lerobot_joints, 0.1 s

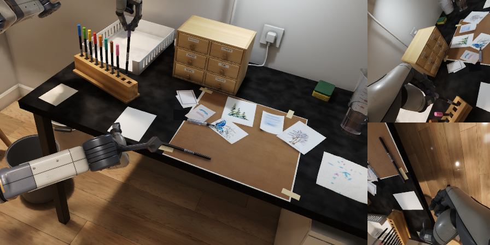R joints 62 -1 -57 57 -89 80 -80, 426 188 125, -50 86 -12, 19 -2 -98, 11, tips 18 28 107, 18 65 108, 7 43 74, -10 40 66, -21 39 59. L joints -45 71 86 120 62 -109 47, 284 493 267, 0 1 -100, -62 -79 -1, 0, tips 16 -39 124, 23 -55 125, 6 -53 126, -10 -43 56, -22 -42 51. Torso joints 482. Camera 757 -354 712, -22 73 -64, 92 37 11
{"right_j1.pos": 61.6, "right_j2.pos": -1.5, "right_j3.pos": -57.0, "right_j4.pos": 56.7, "right_j5.pos": -89.3, "right_j6.pos": 79.6, "right_j7.pos": -79.7, "right_grip.pos": 11, "right_thumb_x.pos": 17.6, "right_thumb_y.pos": 28.4, "right_thumb_z.pos": 106.6, "right_index_x.pos": 17.5, "right_index_y.pos": 64.9, "right_index_z.pos": 107.5, "right_middle_x.pos": 6.6, "right_middle_y.pos": 43.2, "right_middle_z.pos": 74.2, "right_ring_x.pos": -9.7, "right_ring_y.pos": 40.3, "right_ring_z.pos": 65.7, "right_little_x.pos": -21.2, "right_little_y.pos": 39.1, "right_little_z.pos": 59.3, "left_j1.pos": -45.4, "left_j2.pos": 71.0, "left_j3.pos": 85.7, "left_j4.pos": 119.7, "left_j5.pos": 61.6, "left_j6.pos": -108.9, "left_j7.pos": 47.1, "left_grip.pos": 0, "left_thumb_x.pos": 16.3, "left_thumb_y.pos": -38.6, "left_thumb_z.pos": 123.9, "left_index_x.pos": 23.5, "left_index_y.pos": -54.8, "left_index_z.pos": 125.2, "left_middle_x.pos": 5.9, "left_middle_y.pos": -53.1, "left_middle_z.pos": 125.7, "left_ring_x.pos": -10.0, "left_ring_y.pos": -43.1, "left_ring_z.pos": 55.8, "left_little_x.pos": -22.1, "left_little_y.pos": -41.8, "left_little_z.pos": 50.8, "t1.pos": 482.4}

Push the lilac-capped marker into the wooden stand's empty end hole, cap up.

{"right_j1.pos": 61.5, "right_j2.pos": -1.5, "right_j3.pos": -57.0, "right_j4.pos": 56.8, "right_j5.pos": -89.4, "right_j6.pos": 79.5, "right_j7.pos": -79.7, "right_grip.pos": 11, "right_thumb_x.pos": 17.7, "right_thumb_y.pos": 28.3, "right_thumb_z.pos": 106.6, "right_index_x.pos": 17.4, "right_index_y.pos": 64.8, "right_index_z.pos": 107.4, "right_middle_x.pos": 6.6, "right_middle_y.pos": 43.2, "right_middle_z.pos": 74.4, "right_ring_x.pos": -9.8, "right_ring_y.pos": 40.4, "right_ring_z.pos": 65.5, "right_little_x.pos": -20.9, "right_little_y.pos": 39.0, "right_little_z.pos": 59.3, "left_j1.pos": -45.9, "left_j2.pos": 69.0, "left_j3.pos": 84.5, "left_j4.pos": 123.4, "left_j5.pos": 59.2, "left_j6.pos": -107.3, "left_j7.pos": 48.4, "left_grip.pos": 1, "left_thumb_x.pos": 15.4, "left_thumb_y.pos": -46.3, "left_thumb_z.pos": 121.2, "left_index_x.pos": 22.6, "left_index_y.pos": -51.5, "left_index_z.pos": 124.0, "left_middle_x.pos": 5.6, "left_middle_y.pos": -48.3, "left_middle_z.pos": 122.9, "left_ring_x.pos": -10.1, "left_ring_y.pos": -43.3, "left_ring_z.pos": 55.8, "left_little_x.pos": -21.6, "left_little_y.pos": -41.9, "left_little_z.pos": 51.4, "t1.pos": 482.4}
